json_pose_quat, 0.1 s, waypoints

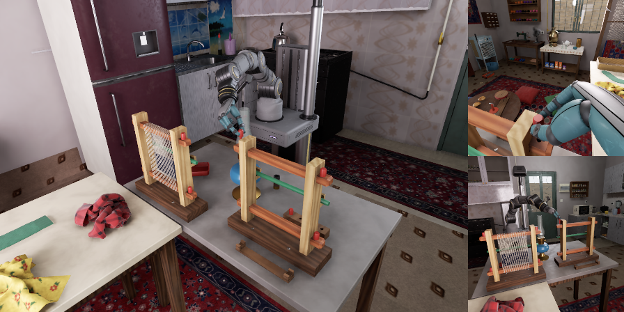R 644 327 1151, 0 70 -72, 100 0 -1, 5, tips 13 26 104, 13 49 105, 5 38 53. Base. Camera 1285 913 1532, -64 -61 -47, -67 74 -4
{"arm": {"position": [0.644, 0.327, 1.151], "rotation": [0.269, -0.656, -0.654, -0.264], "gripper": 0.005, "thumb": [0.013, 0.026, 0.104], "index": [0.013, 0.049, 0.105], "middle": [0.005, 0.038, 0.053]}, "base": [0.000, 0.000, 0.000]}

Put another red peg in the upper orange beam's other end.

{"arm": {"position": [0.644, 0.328, 1.144], "gripper": 0.000, "thumb": [0.015, 0.038, 0.101], "index": [0.015, 0.037, 0.101], "middle": [0.005, 0.037, 0.053]}, "base": [0.000, -0.001, 0.000]}
